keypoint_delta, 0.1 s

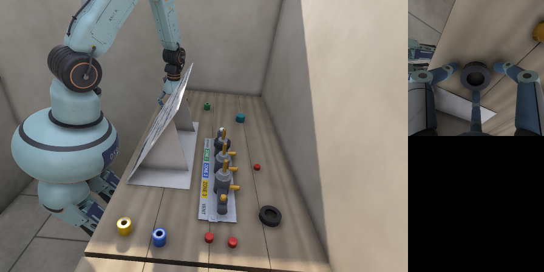R -105 504 1019, 0 100 0, 100 0 3, 75, tips 0 -45 146, 39 23 146, -40 23 146. Base. Camera 521, 4 53 85, 100 -8 0

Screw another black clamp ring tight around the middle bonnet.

R500500500512500500488500499t500511500i490494500m510494500
